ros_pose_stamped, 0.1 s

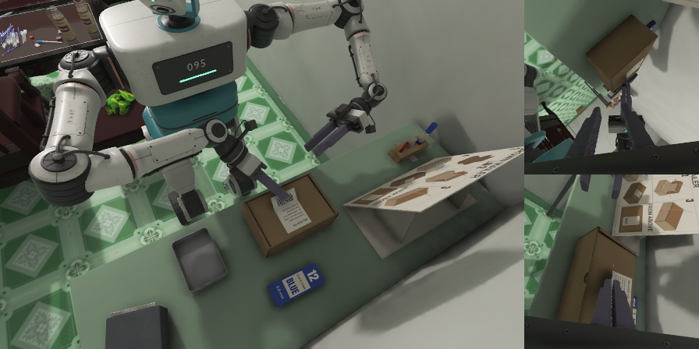R 465 82 115, 60 47 -65, 74 -3 67, 3. L 390 240 141, 17 -95 -28, 82 -2 58, 40. Base. Camera 720 -167 792, -43 29 -86, 50 87 5
right_pose: {position: {x: 0.4649, y: 0.0820, z: 0.1148}, orientation: {x: 0.587, y: 0.692, z: 0.412, w: 0.084}}
right_gripper: {position: 0.0033}
left_pose: {position: {x: 0.3904, y: 0.2395, z: 0.1407}, orientation: {x: 0.681, y: 0.419, z: -0.220, w: 0.558}}
left_gripper: {position: 0.0403}
base: {forward: 0.0000, left: 0.0000, turn_left: 0.000}

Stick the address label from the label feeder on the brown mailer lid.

right_pose: {position: {x: 0.4649, y: 0.0819, z: 0.1147}, orientation: {x: 0.587, y: 0.691, z: 0.414, w: 0.083}}
right_gripper: {position: 0.0162}
left_pose: {position: {x: 0.3904, y: 0.2393, z: 0.1407}, orientation: {x: 0.681, y: 0.419, z: -0.221, w: 0.558}}
base: {forward: 0.0001, left: 0.0001, turn_left: 0.000}
